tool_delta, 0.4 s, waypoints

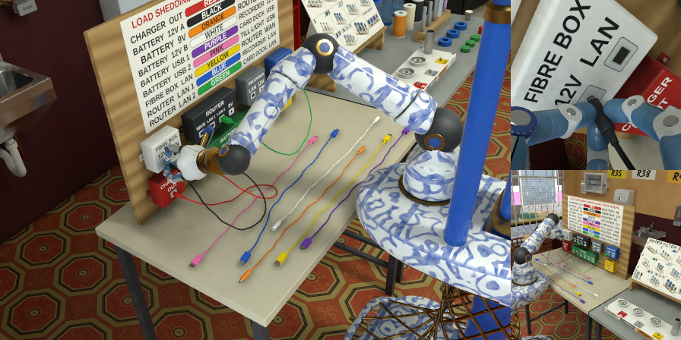R -286 794 1110, -73 40 55, 35 91 -20, 6, tips 0 -9 142, 11 9 146, -7 6 145. Base. Camera 975, -5 60 80, 100 8 0

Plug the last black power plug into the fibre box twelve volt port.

R502494510500500500506t500508496i471484478m528491480 B500500500
